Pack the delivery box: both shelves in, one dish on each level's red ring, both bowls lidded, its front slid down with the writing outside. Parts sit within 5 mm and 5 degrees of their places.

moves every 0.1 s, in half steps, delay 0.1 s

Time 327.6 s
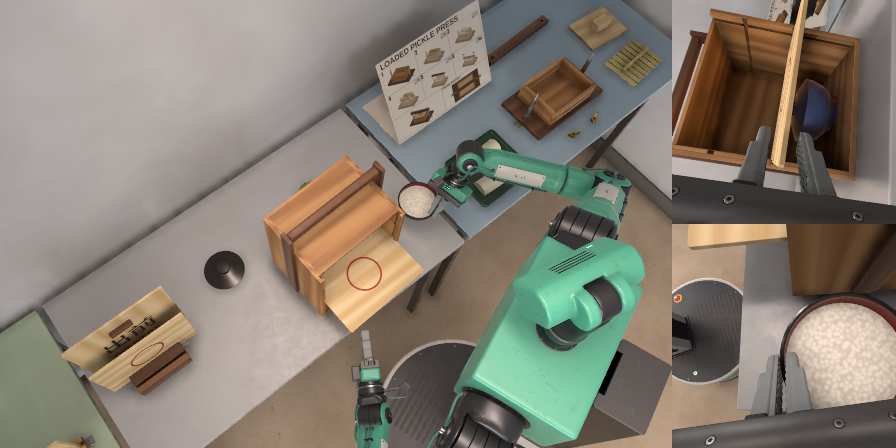C567 R577904426468586461422499562005e686862428 L525908344492501600500600499026e521867206

R535458420501460502500e511482510
R535460420501460502500
R532460419498462501500
R527460422498464501500
R516464427500472500500
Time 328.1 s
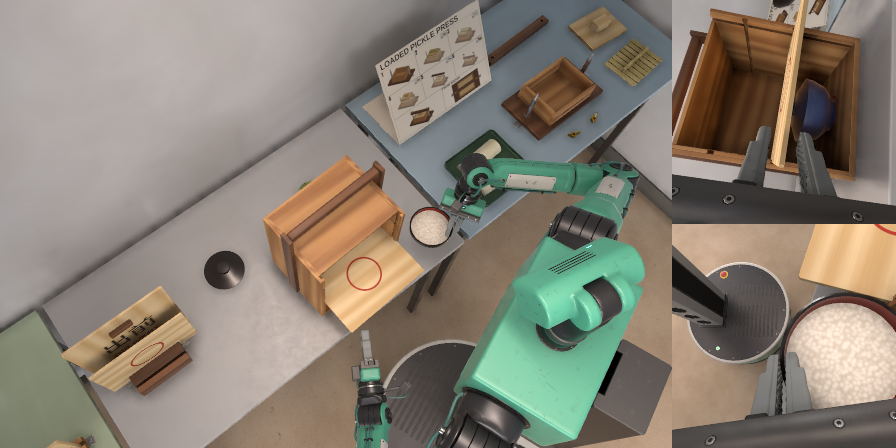C567 R587893403485586452404499529005e687858431 L525908344492501600500600499026e521868206

R502468431500482500500
R478476438498500501500
R457486445499518503500e456556478
R438494449499532503500e445570464
R424496453499540503500e434574458
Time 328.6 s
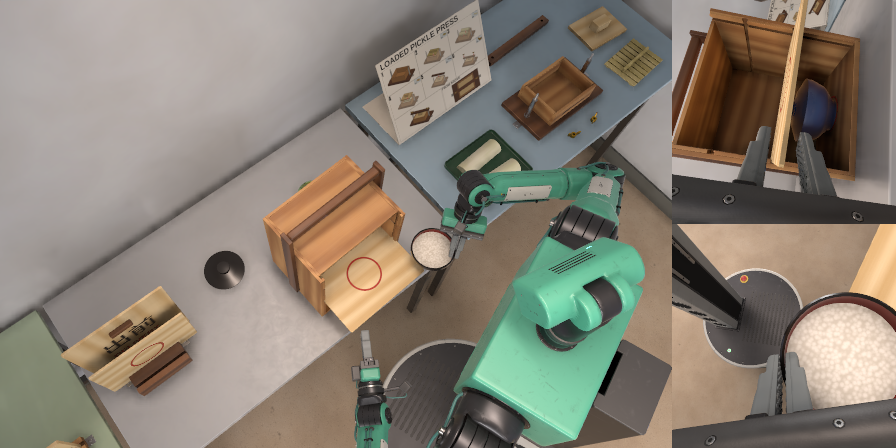C567 R582889389485586452405499530005e677868429 L525908344492501600500600499026e521868206

R416498455501546502500e426574452
R414500459501548502500e423570447
R412500460499546503500e418564443
R415498461499546503500e416558439
R425498466501540502500e423546444
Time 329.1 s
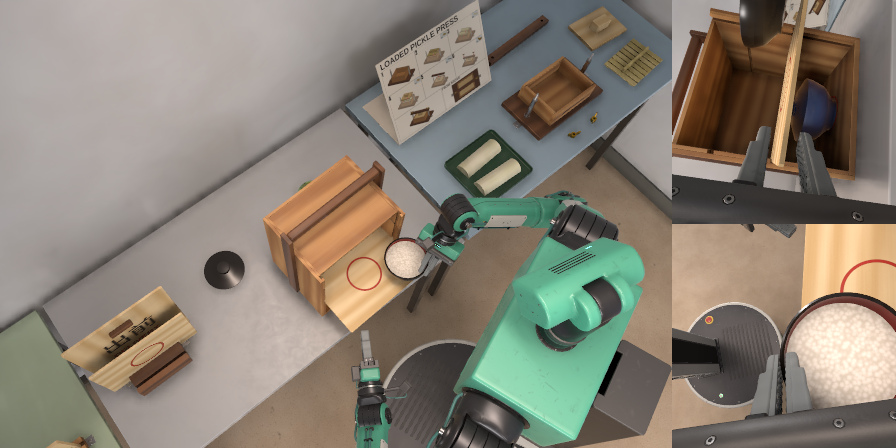C567 R559889378466586462425499566005e656886415 L525908344492501600500600499026e521868206

R437498473501532502500e436534453
R457498484500522500500
R476498491501514502500
R491498496
R499496498501502502500
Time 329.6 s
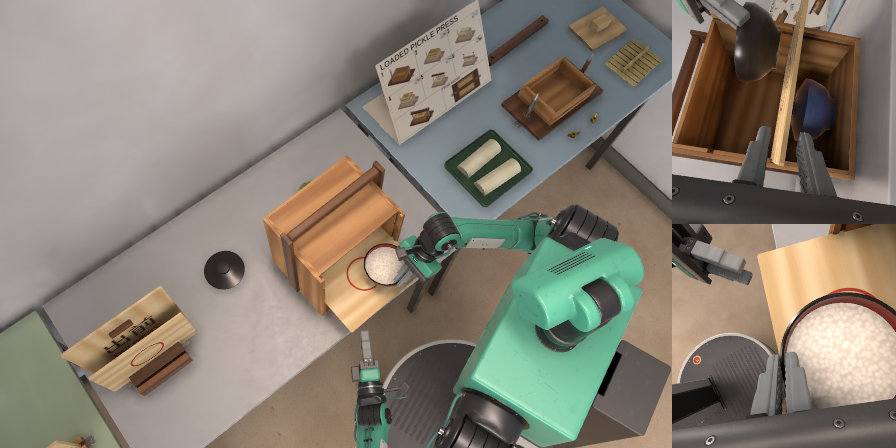C567 R546889373458586471442499581005e645892407 L525908344492501600500600499026e521867206

hold
hold
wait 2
R503498501
R504500502
hold
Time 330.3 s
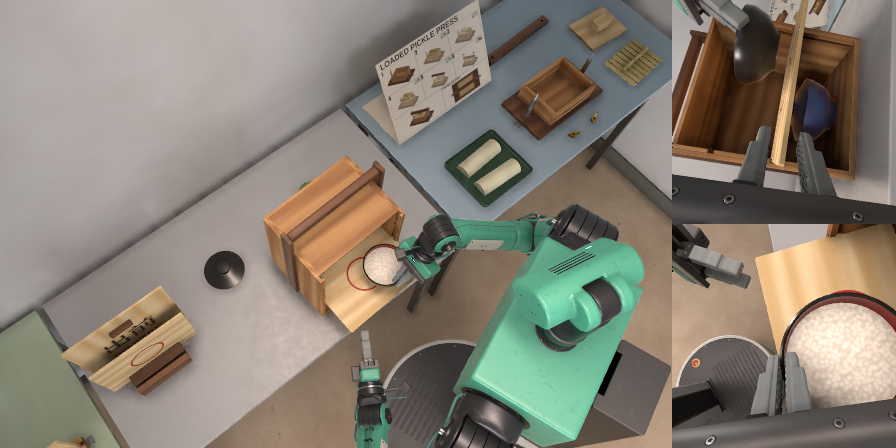C567 R546889373458586471442499581005e645892407 L525908344492501600500600499026e521867206

hold
hold
R497496499
R491498501
R481500500
R474500500
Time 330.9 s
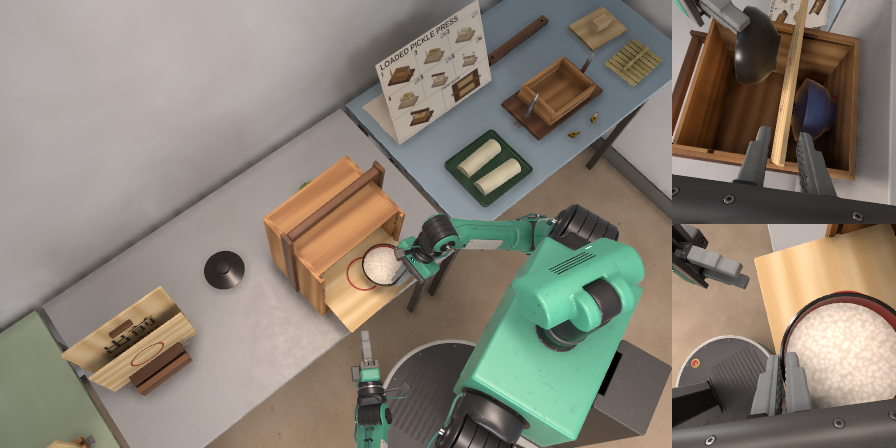C567 R545889373458586471442499581005e643892407 L525908344492501600500600499026e521867206

R467500499
R462502500
R464504499
R472506501
R482508502e488504491
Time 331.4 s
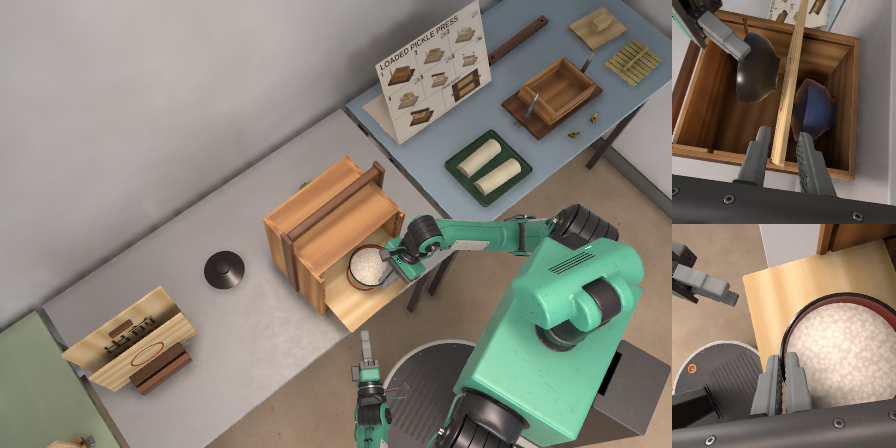C567 R535891373459586471442499581005e635892407 L525908344492501600500600499026e521867206

R491508501
R500508500
R503508501
R503504501
R502502499500500500521
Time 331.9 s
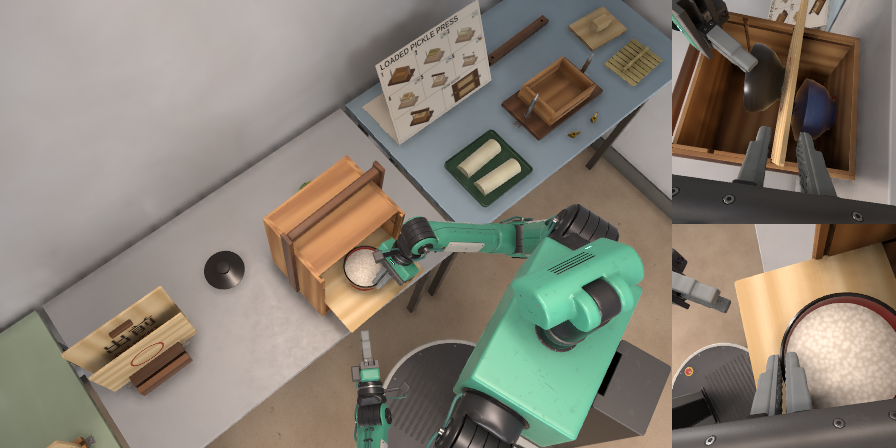C567 R533894373458586471442499581005e635893405 L525908344492501600500600499026e521867206

R502500499
hold
hold
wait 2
R506494501 L498496497501500506500
R509486504 L491494494501502513500
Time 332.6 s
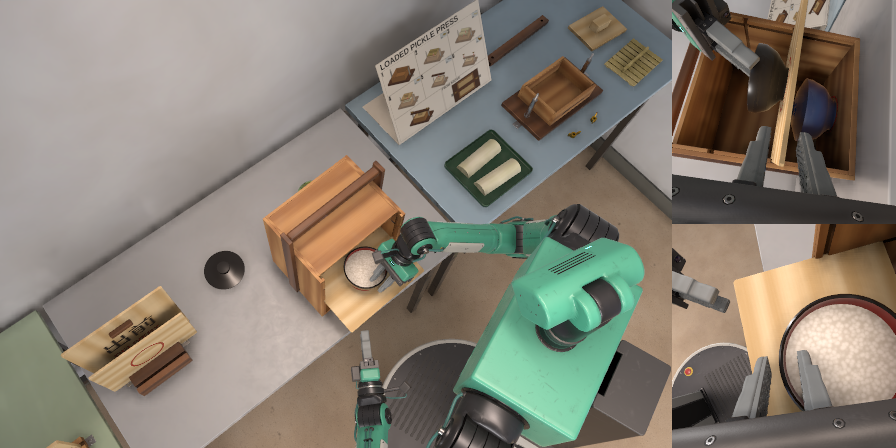C567 R533893373459586471442499581026e635893405 L524908344492500600497600500026e521867206

R514472508 L480488486503504524500
R520464514 L470482481506504536500
R528464523501504502500e514486534 L461478475507506550500
R539474530501506502500e535478549 L456474471508508559500
R553500545501512502500e575476541 L453472470508508563500
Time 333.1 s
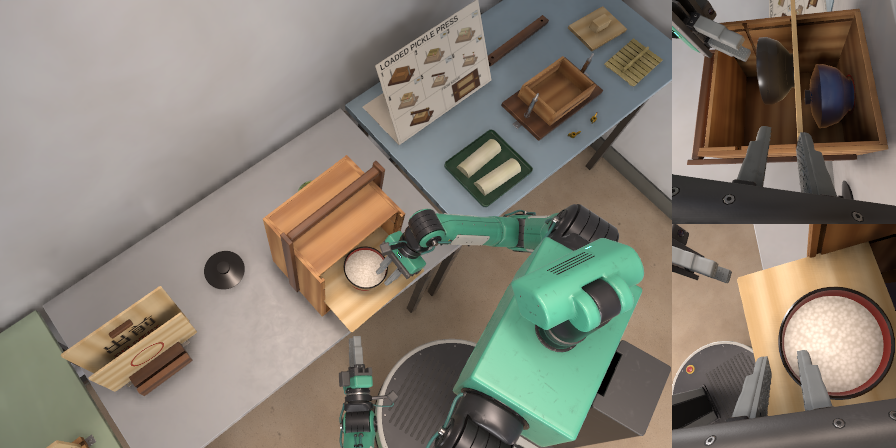C567 R539886378457586473444498583026e638890412 L516904338498493600463593505026e514860204

R566528558502518503500e613476520 L452472468509508565500
R580554568502524503500e646472502 L454472467510508566500
R585564574502526503500e656462491 L451474467511508568500
R587566580503526505500e653448486 L452474468510510566500
R586564586503524505500e644436482 L451476469508510566500
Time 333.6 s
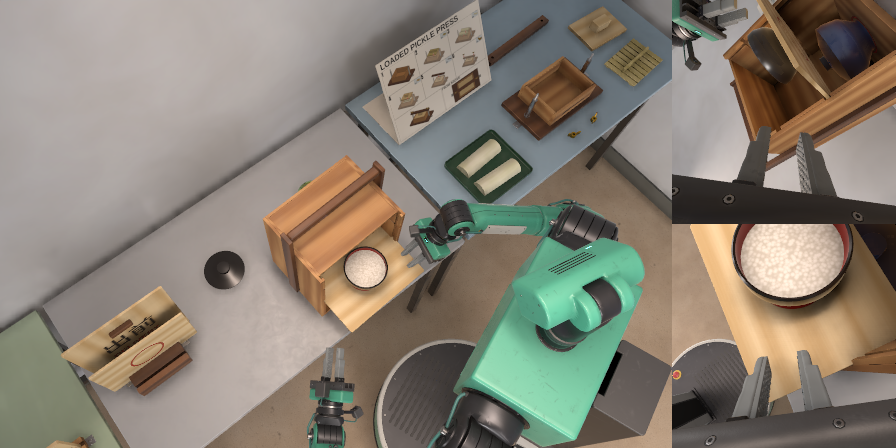C567 R558899396450585483462496592026e674880413 L503897330512488598418555517026e507850201

R587560588503524505500e627430481 L451476469509508565500
R585556589502524503500e609432478 L451476469509508565500
R577548579504520502500e584444476 L454480474509508560500
R566540570504516502500 L456484482507510557504
R546530549501512502500 L460490496505510553500
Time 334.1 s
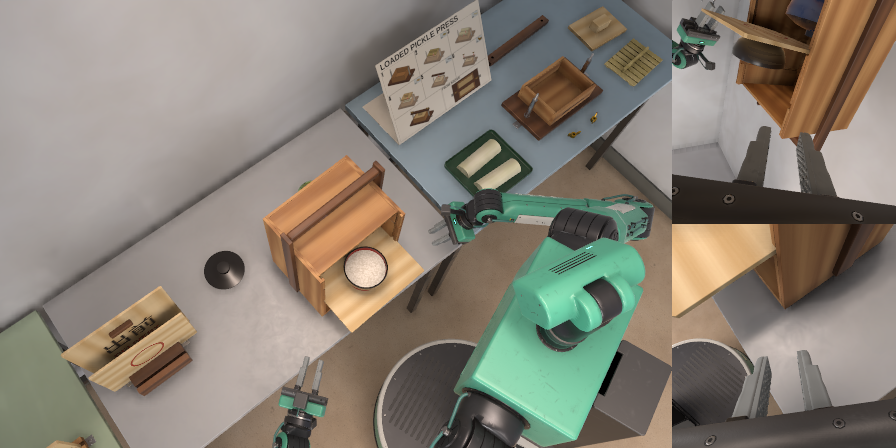C567 R580914419445583495480493598026e701864408 L488892323529493596404496528030e503843200

R529518529501508502500 L463494509503512555503
R515508512 L467502523500514554500
L468504529499516555503
L470508532498518558500
L472508534498520562504
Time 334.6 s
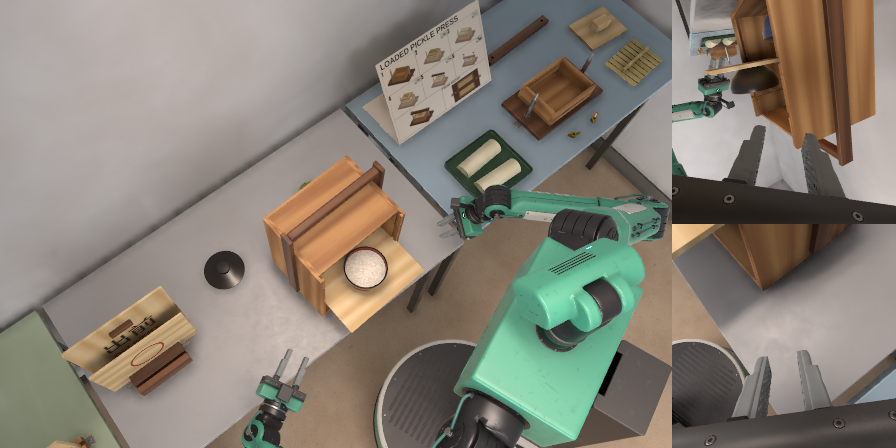C567 R582915421444583497483492598026e704861407 L479893329542511590423451542040e496842207

L470508535498520565500
L467510534497520568503
L469510533498520569500
L466510533497520572503e468480536
L465510531497522572500
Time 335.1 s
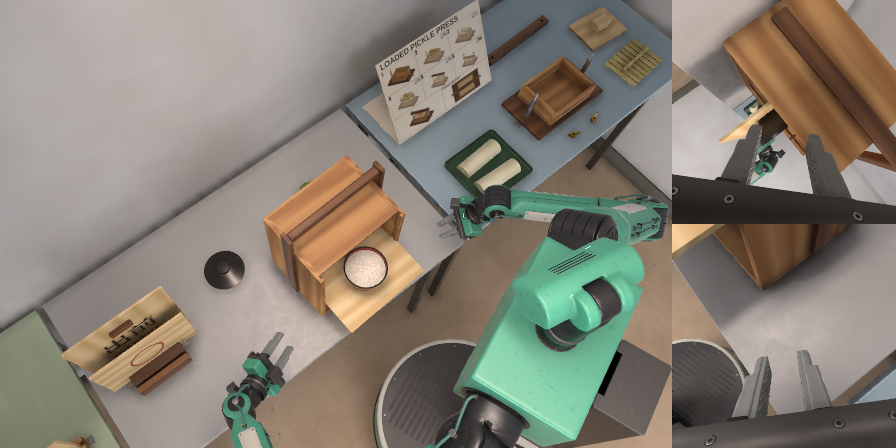C567 R582915421444583497483492598026e704861406 L470896338542540581475419553046e488839217

L462508533498522574504
L462508533498522574500
L462508533497520572503
L462506533498520569500
L462506533499520567503
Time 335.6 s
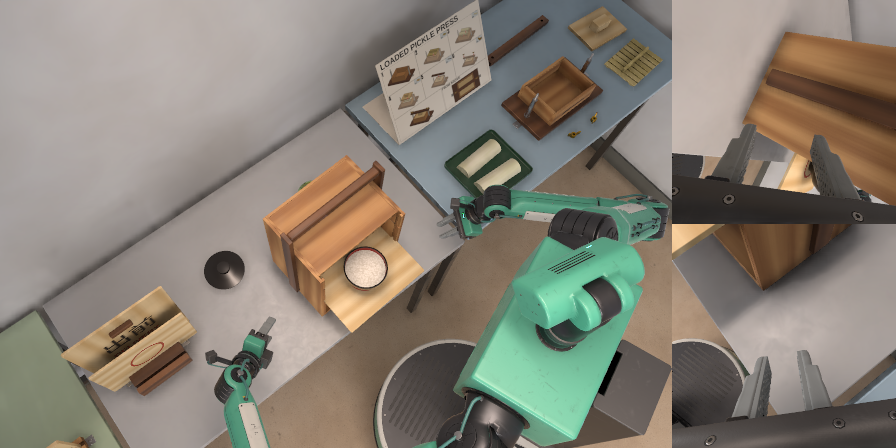C567 R582915421444583497483492598026e704861406 L459898347524564573539425553056e482835225

L460504534498520565500
L458504535497518563504
L458504535499516559500
L459506537499516555500
L457512545495512550500
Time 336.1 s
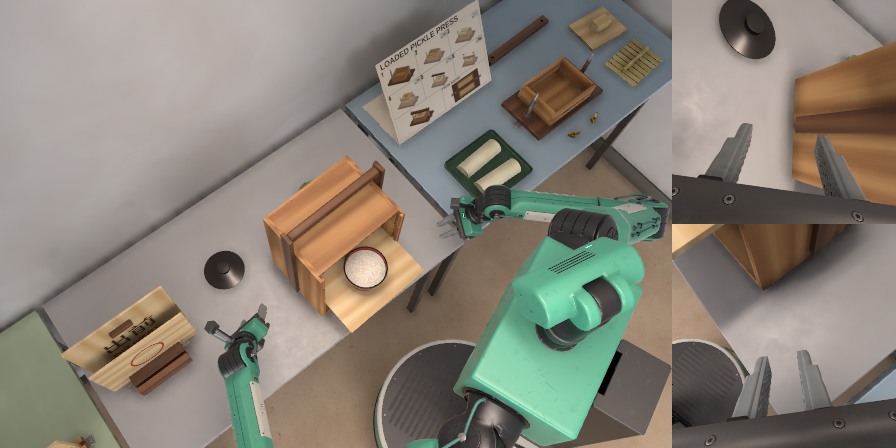C567 R582915421444583497483492598026e704861406 L449900356501571570577455545060e478832234

L457520557493506542500
L455532572490496534500
L452546583487490529503e487522609
L452552593484486524500
L451554596485484521500
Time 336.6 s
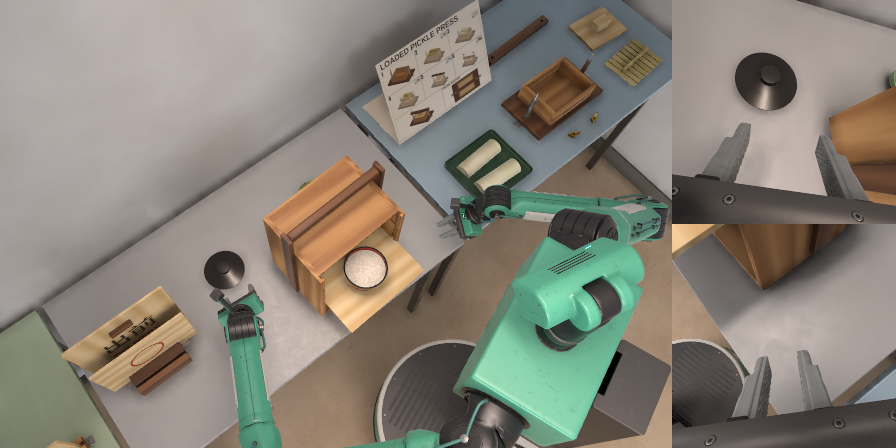C567 R582915421444583497483492598026e704861406 L435911378475576561585487551063e475837257

L457550587485484518500
L466544570488486515500
L477530547492488510500
L486518527495492508500
L493508511
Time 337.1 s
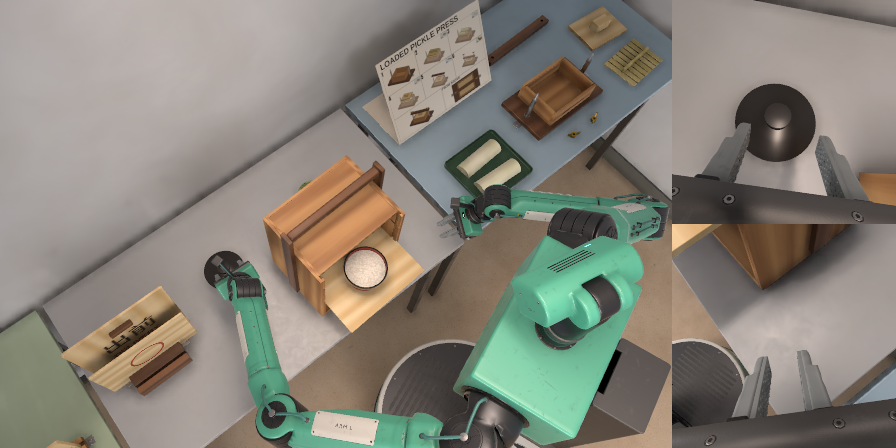C567 R582916421444583497483492598026e704861406 L428920393462577552581500559063e479843282

hold
hold
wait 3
R501498497 L501498494
R500498496
hold
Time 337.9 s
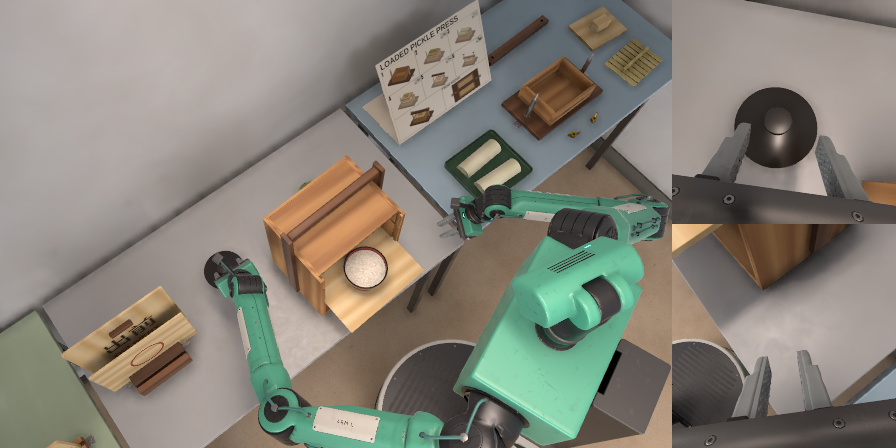C567 R582916421444583497483492598026e704861406 L428920393462577552581500559063e479843283

hold
hold
L500502500
L497508502
L493518507
L488526512
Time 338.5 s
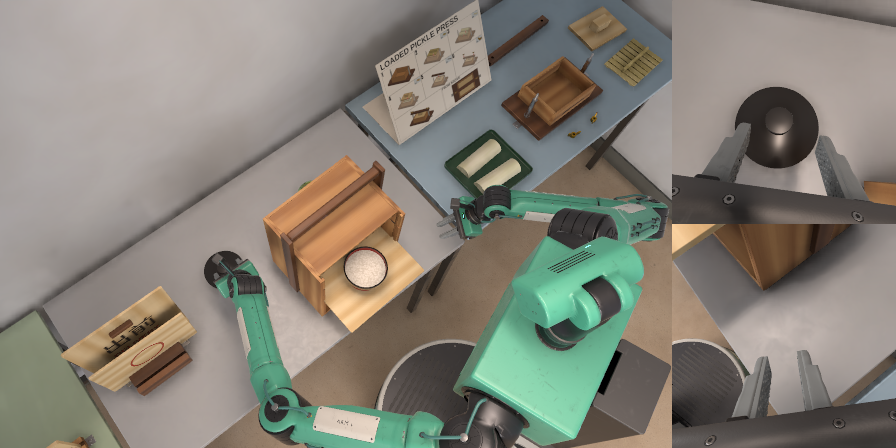C567 R582915421444583497483492598026e704862406 L427922393462577552581500559063e480844285

L485536518
L482542520502498499500
L482542520
L484538517
L488528515
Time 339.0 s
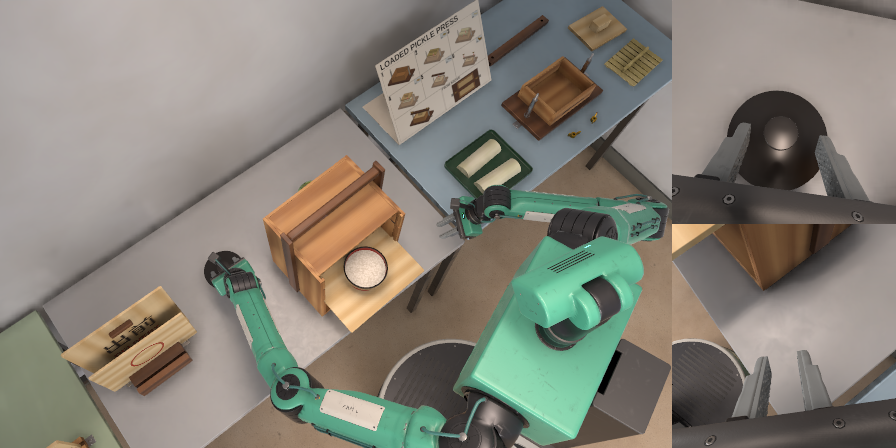C567 R582916421444583497483492598026e704862406 L422933399462577552580499560063e488849300

L492520510
L496510505
L500506500
hold
hold
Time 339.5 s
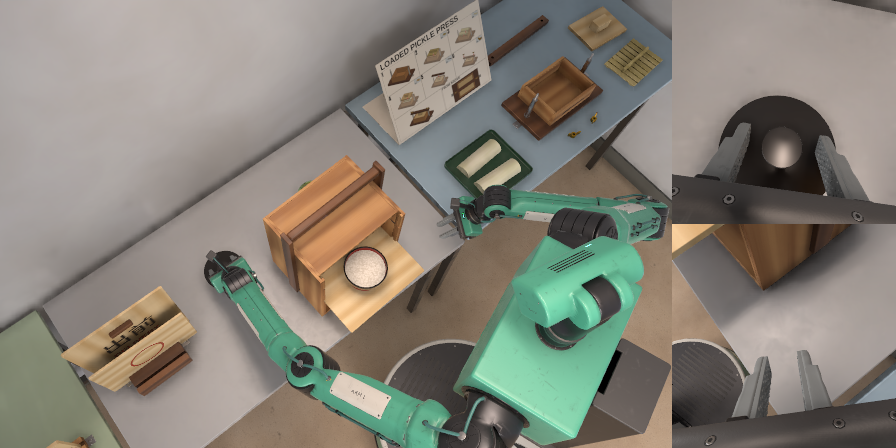C567 R582916421444583497483492598026e704862406 L421937401462577552580499560063e494851308

hold
L502496496500500500460
L502496496500500500460
L502496496500500500460
L502496496500500500463
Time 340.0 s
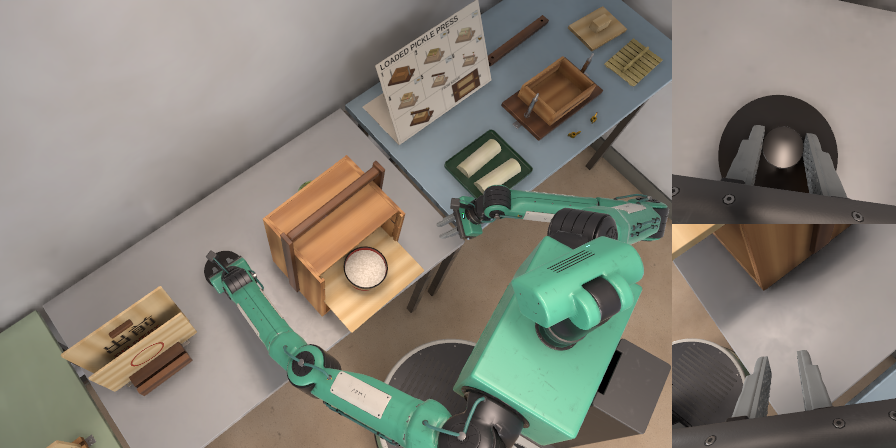C567 R582916421444583497483492598026e704862406 L421937401462577552580499560036e494851308

hold
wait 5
L504494495
hold
L502494496
hold
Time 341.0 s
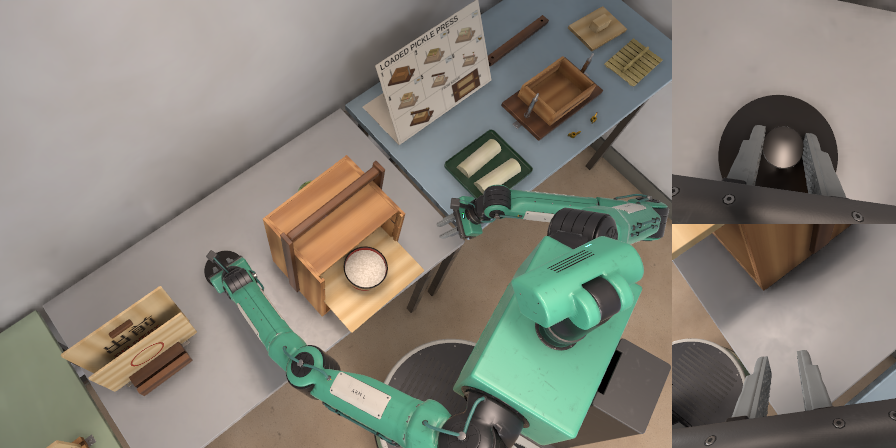C567 R582916421444583497483492598026e704862406 L421936401462577552580499560036e493850308

hold
L502490496
L504482495
L507470489501502502500
L516460481501504502500
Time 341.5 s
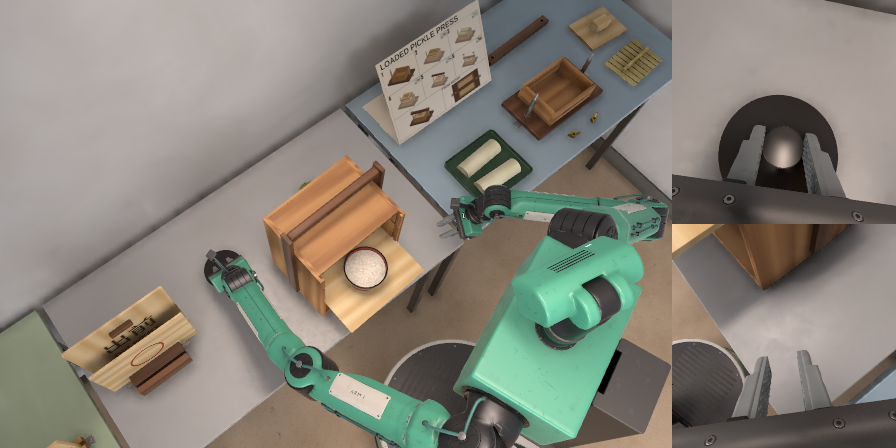C567 R582916421444583497483492598026e704862406 L422933401462577552580500559036e490849304

L534452463500510500500
L550446448502514499500e445468391
L566446429502520499500
R501498497 L579448419499524498500
L585450413499524498500
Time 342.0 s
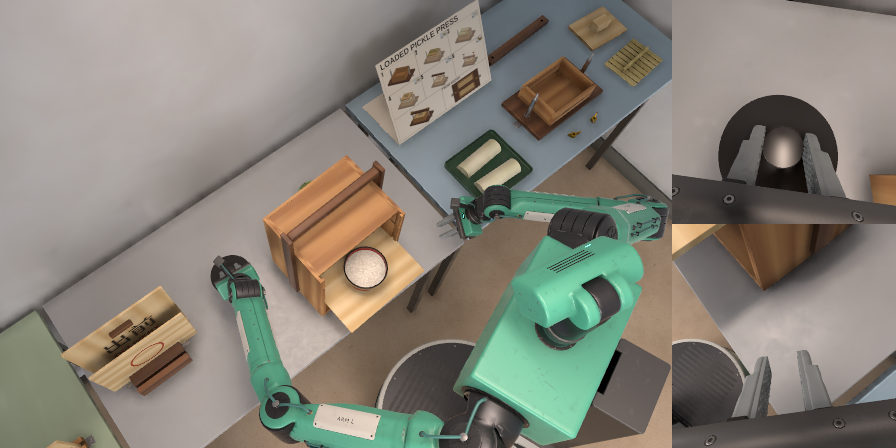C567 R582916421444583497483492598026e704861406 L433922389468576556587500550036e477842274

L588450413500524500500
L590450417500524500500e489462390
L592446420500524500500
L594444424499522498500
L598442426499520498500
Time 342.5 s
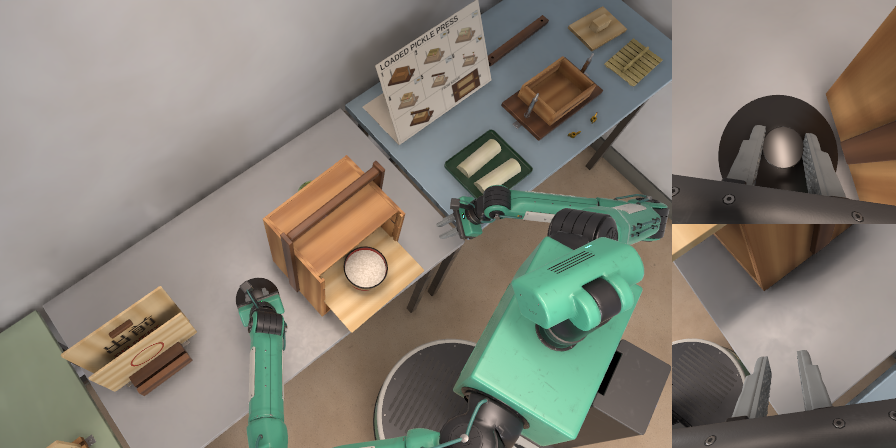C567 R582915421444583497483492598026e704861406 L455909367479577561595500532036e475833245

L597440429500518500500e509464419
L598438430500518500500e511462423
L597438433500518500500e514464428
L597440433499516498500e516464431
L597444440499516498500
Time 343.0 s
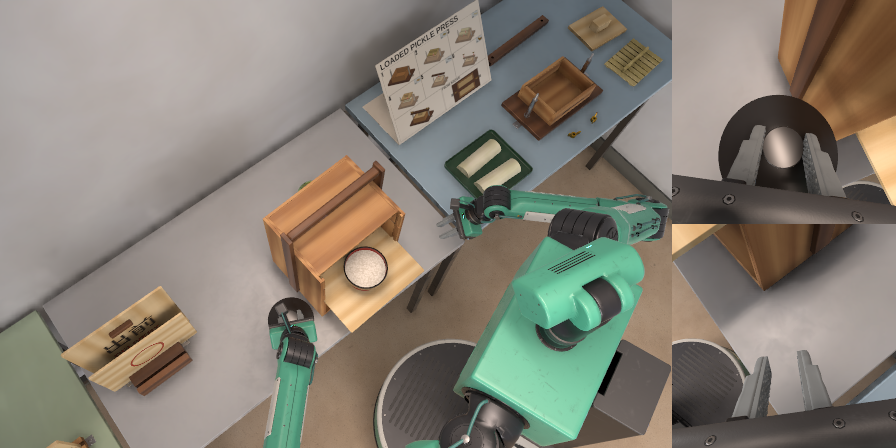C567 R582915421444583497483492598026e704862406 L483892348490577563599500516036e479824224

L597446452500516500500
L593454480500514500500
L592466512500512500500
L592478547500510500500e475526570
L589486572500508500500e469538606
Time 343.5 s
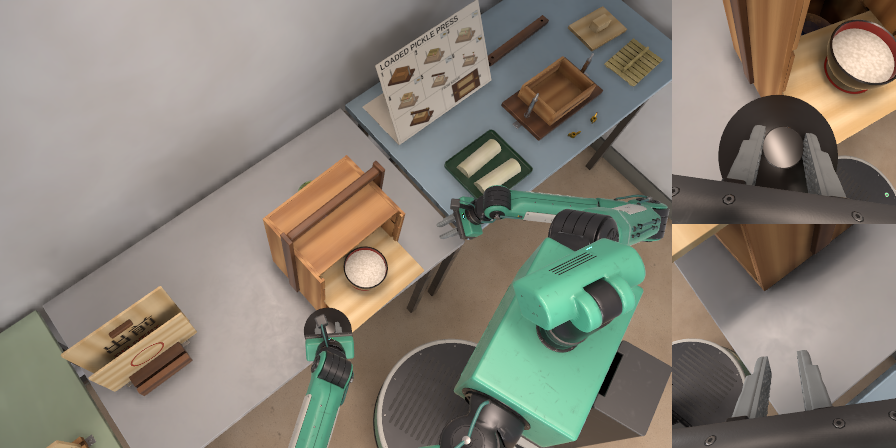C567 R582915421444583497483492598026e704862406 L505882344496577564600500505036e479825224

L589490588500506500500e471550628
L585494589500504500500e481552634
L577494579500504500500e492544625
L564492566500504500500e499532606
L544494546e502522572
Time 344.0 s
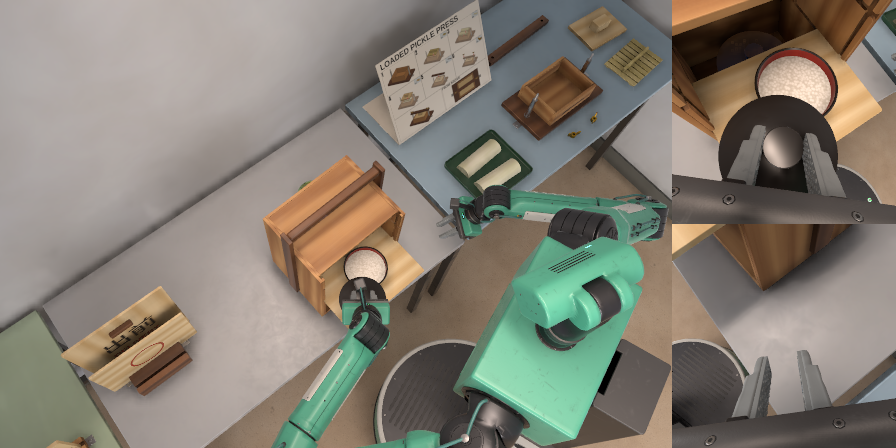C567 R582915421444583497483492598026e704861406 L527880368500577564600500500036e475836257

L527498525502502499500e503512543
L512498509
hold
hold
L501498497
